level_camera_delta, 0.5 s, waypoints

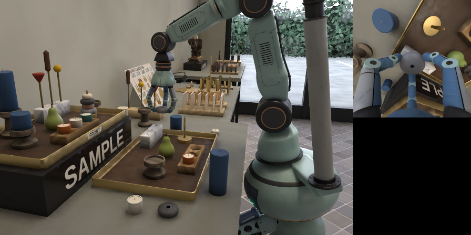R -52 293 1091, -2 100 0, -17 0 -98, 51, tips 0 -32 146, 29 17 146, -30 17 146. Base. Camera 428, 0 29 96, 100 -1 0

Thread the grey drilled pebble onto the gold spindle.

R584489465500477499485t500510497i486492495m515493495
